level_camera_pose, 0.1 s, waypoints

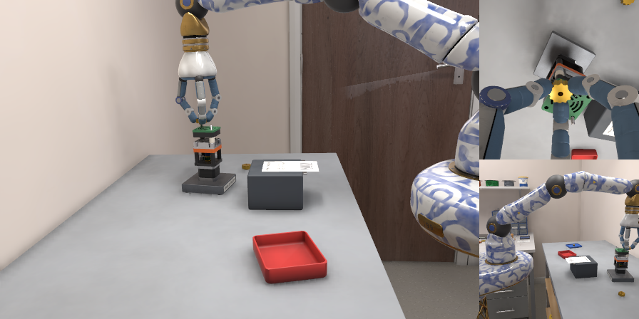R -97 156 971, 1 100 -1, 94 -1 -35, 19, tips 0 -17 146, 17 9 146, -13 10 146. Base. Camera 322, -1 26 97, 100 4 0
R476539493501600499594499465019t500500500i500500500m500500500 B500500500

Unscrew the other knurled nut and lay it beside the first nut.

R476539493501600499593499464004t500510495i487493494m510494494 B500499500
